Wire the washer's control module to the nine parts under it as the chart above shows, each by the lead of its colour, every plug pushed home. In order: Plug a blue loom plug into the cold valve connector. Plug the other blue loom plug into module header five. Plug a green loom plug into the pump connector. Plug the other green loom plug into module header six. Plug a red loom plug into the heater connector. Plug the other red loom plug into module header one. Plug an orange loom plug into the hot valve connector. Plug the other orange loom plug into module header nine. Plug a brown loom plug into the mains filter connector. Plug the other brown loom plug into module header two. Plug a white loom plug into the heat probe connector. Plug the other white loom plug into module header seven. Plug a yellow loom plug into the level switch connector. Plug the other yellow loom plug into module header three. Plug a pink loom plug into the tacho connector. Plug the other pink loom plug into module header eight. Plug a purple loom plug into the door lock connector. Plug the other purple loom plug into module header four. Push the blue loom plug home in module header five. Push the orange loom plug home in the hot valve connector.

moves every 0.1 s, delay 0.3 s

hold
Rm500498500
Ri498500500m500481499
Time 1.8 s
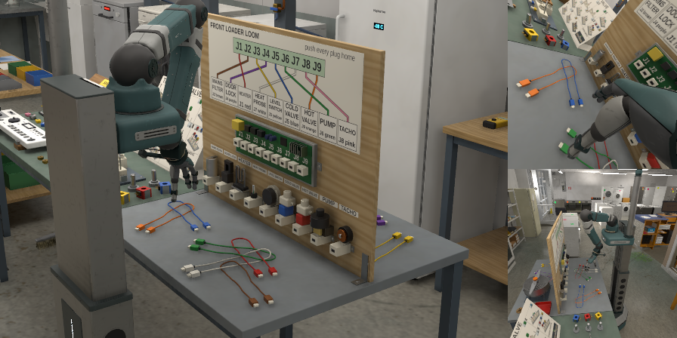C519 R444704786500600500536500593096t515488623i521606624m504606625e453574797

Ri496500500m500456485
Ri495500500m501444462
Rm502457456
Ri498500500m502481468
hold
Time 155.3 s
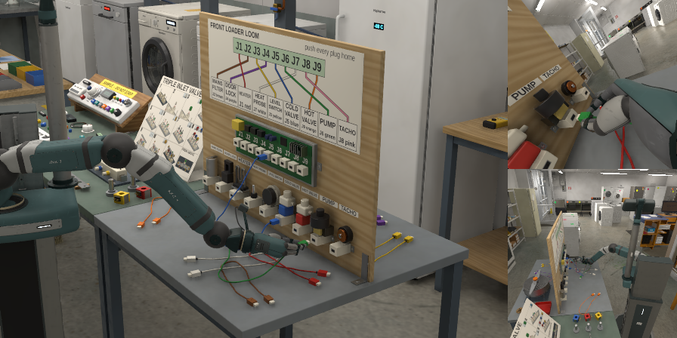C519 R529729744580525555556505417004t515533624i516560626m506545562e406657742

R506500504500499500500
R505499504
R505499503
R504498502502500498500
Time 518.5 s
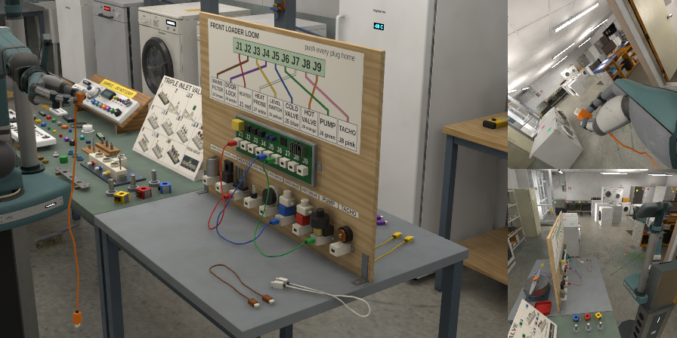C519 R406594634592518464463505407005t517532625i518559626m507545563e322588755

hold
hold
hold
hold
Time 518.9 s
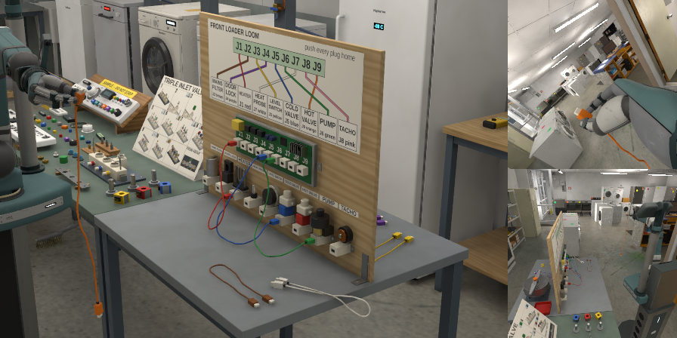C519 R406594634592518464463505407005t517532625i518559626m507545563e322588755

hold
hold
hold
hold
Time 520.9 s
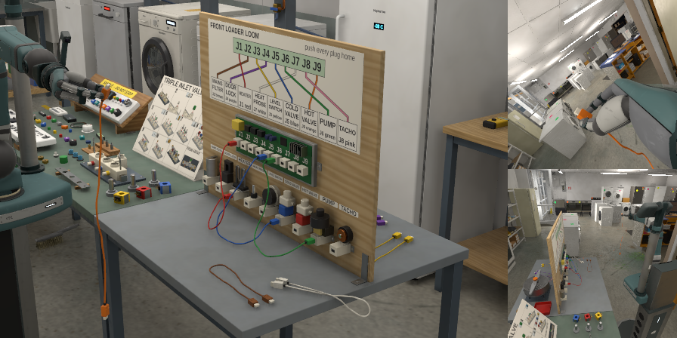C519 R418595645595520475473504404005t517532625i518559626m507545563e322588757

R535500545500489502500
R536500550500488502500
R535500555500488502500
R533500558500487502500
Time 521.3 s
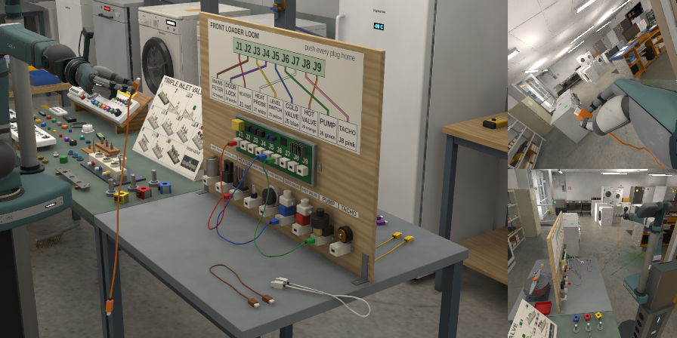C519 R432595661597522487486504401005t517532625i518559626m507545563e323587759

R531500560500487502500
R529500561500487502500
R526501563499487502500
R523501564499487502500
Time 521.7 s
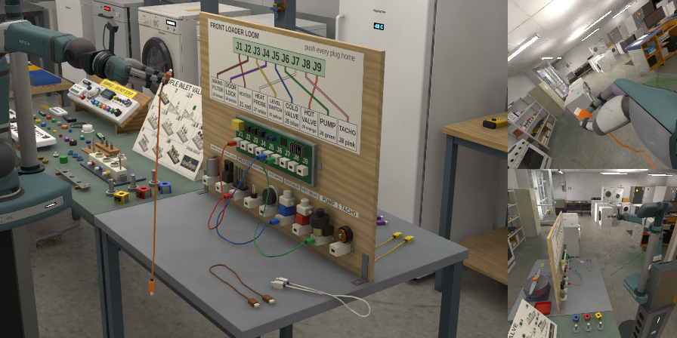C519 R447595685597525504504503400005t517532625i518559626m507545563e322587762

R520500565499487502500
R518500567499487502500
R514500567499486502500
R511500567499487502500
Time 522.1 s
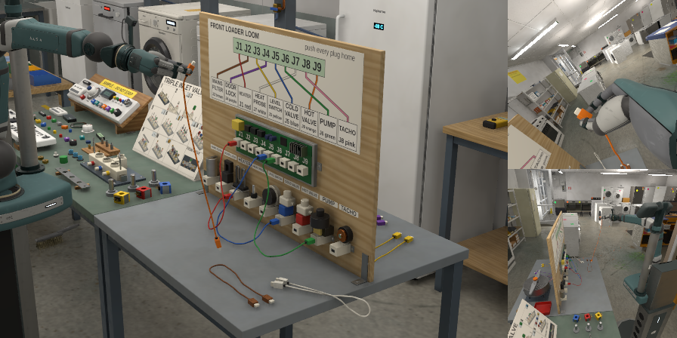C519 R458596711593528522522502403005t517532625i518559626m507545563e321587765

R507500568499486502500
R504500569499486502500
R501500567499487502500
R499500565499487502500
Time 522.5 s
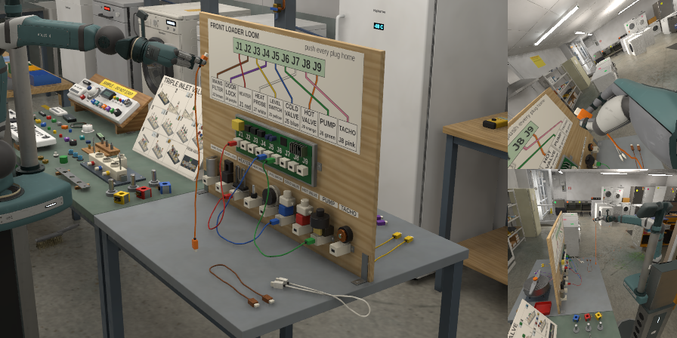C519 R463596739586532539541502409005t517532625i518559626m507545563e320587767

R496500561499488501500
R494500556499489501500
R492500550499490501500
R491501545499490501500
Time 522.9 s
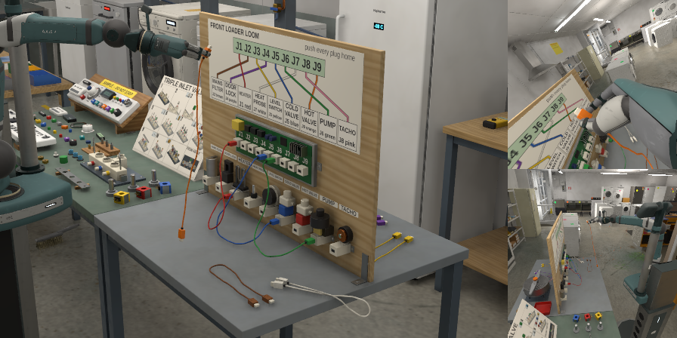C519 R464596767577535554557501418005t517532625i518559626m507545563e318587768

R491507541499491501500
R492515536499492501500
R492525531499493501500
R493531525499494501500
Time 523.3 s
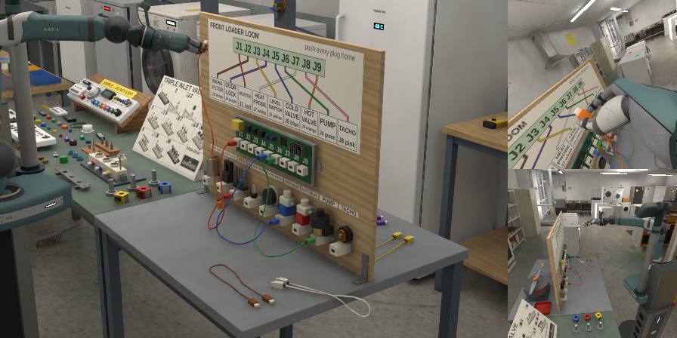C519 R460597788568537564568501427005t518532625i518559626m507545563e316587768

R494534520500496500500
R495535516500497500500
R496528511500498501500
R497519507500498501500
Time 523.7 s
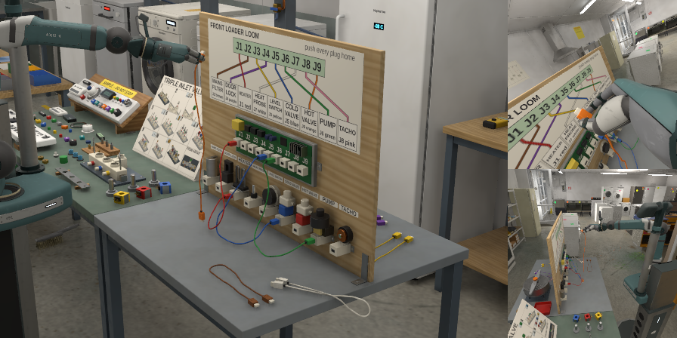C519 R458606799562539568574501433005t518532625i518559626m507545563e316587769

R498509503
R500503501
R500500500
hold
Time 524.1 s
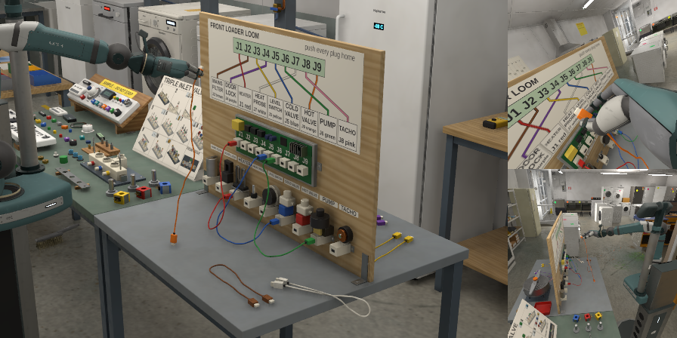C519 R456619804559539571576501435005t518532625i518559626m507545563e316587769

hold
hold
R506500487500503500500
R513502473500505500500
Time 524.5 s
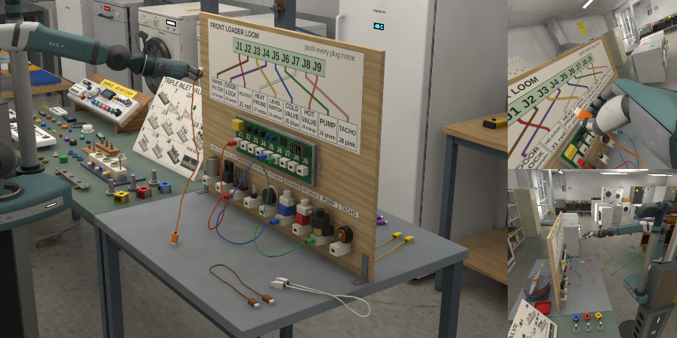C519 R456619804559539571576501435005t518532625i518559626m507545563e316587769

R518503460500508500500
R521504449500510500500
R520506443500511500500
R518509440500511500500
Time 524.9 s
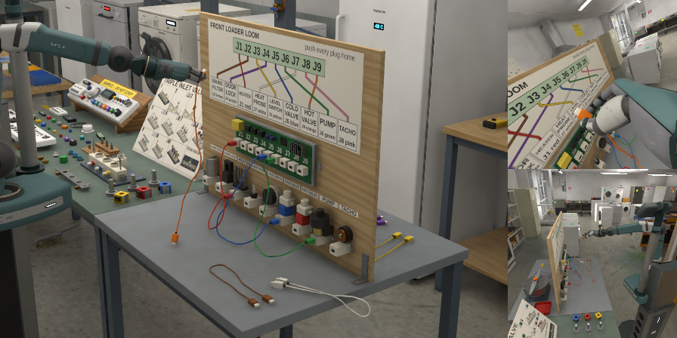C519 R458620799562539568574501432005t518532625i518559626m507545563e318587769

R516515440500511500500
R514521441500511499500
R511528444500510499500
R508532446500510500500
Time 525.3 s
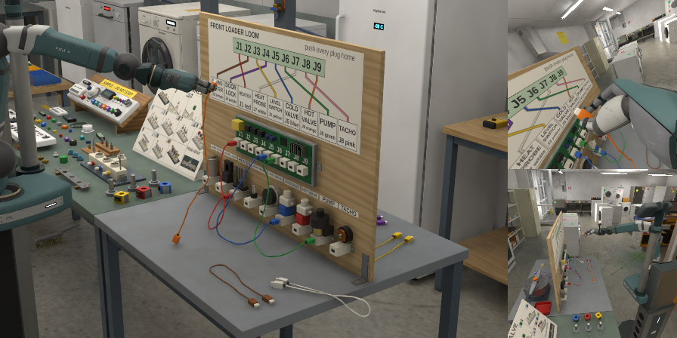C519 R468623773573539556561501421005t518532625i518559626m507545563e324587768

R506534446500510500500
R504536447500509500500
R502541451499508500500
R500546458499507500500
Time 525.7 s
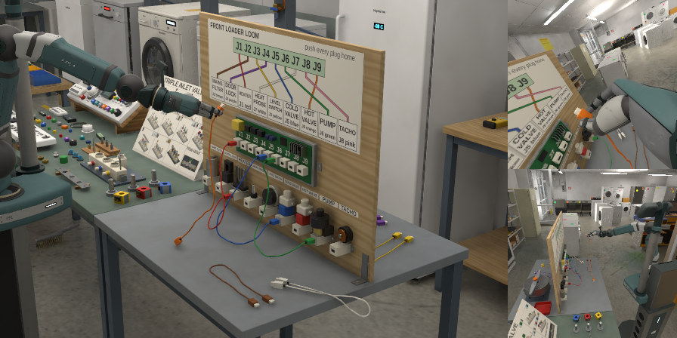C519 R472635749580539545548501413005t518532625i518559626m507545563e332588765

R498553469500505500500
R498558480500504500500
R498561489
R499561496500501501500
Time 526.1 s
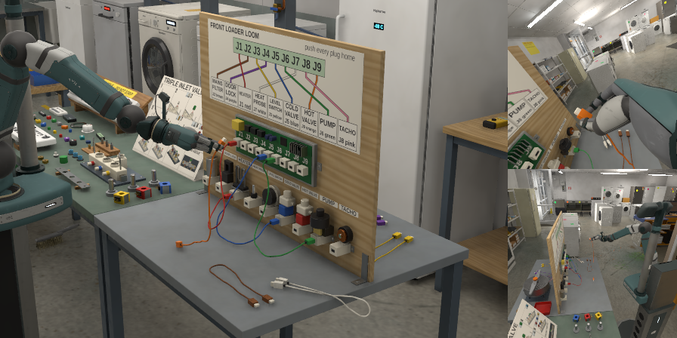C519 R473654731585539536539500408005t518532625i518559626m507545563e342592760

R501560504499499503500
R503559511497497505500
R506557519496494507500
R508554525495492509500
